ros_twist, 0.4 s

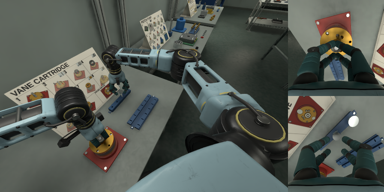R 563 -194 98, 0 0 -100, -33 -94 0, 28, tips 18 -22 131, 19 22 131, -19 22 131, -19 -22 131. L 354 2 129, 0 0 -100, 98 20 0, 0, tips 18 3 131, 19 -7 131, -19 -5 132, -19 5 131. Base. Camera 116 -46 575, 53 -38 -76, -58 -81 0

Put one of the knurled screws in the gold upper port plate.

right_twist: {linear: {x: 0.000, y: 0.000, z: 0.000}, angular: {x: 0.00, y: 0.00, z: 0.00}}
right_gripper: {position: 0.028}
right_thumb: {thumb_x: 0.000, thumb_y: 0.000, thumb_z: 0.000}
right_index: {index_x: 0.000, index_y: 0.000, index_z: 0.000}
right_middle: {middle_x: 0.000, middle_y: 0.000, middle_z: 0.000}
right_ring: {ring_x: 0.000, ring_y: 0.000, ring_z: 0.000}
left_twist: {linear: {x: 0.001, y: 0.000, z: 0.013}, angular: {x: 0.00, y: 0.00, z: 0.00}}
left_gripper: {position: 0.000}
left_thumb: {thumb_x: 0.001, thumb_y: -0.003, thumb_z: -0.003}
left_index: {index_x: 0.000, index_y: 0.003, index_z: -0.003}
left_middle: {middle_x: 0.000, middle_y: 0.004, middle_z: -0.005}
left_ring: {ring_x: 0.000, ring_y: -0.004, ring_z: -0.004}
cmd_vel: {linear: {x: 0.000, y: 0.000}, angular: {z: 0.000}}
